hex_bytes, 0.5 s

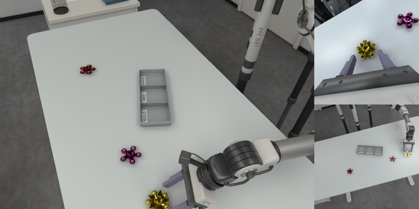R 35 653 305, -68 73 -6, -9 0 100, 65. Camera 680, 0 71 70, 100 0 0

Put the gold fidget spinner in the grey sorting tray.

7C980884C800800800C66
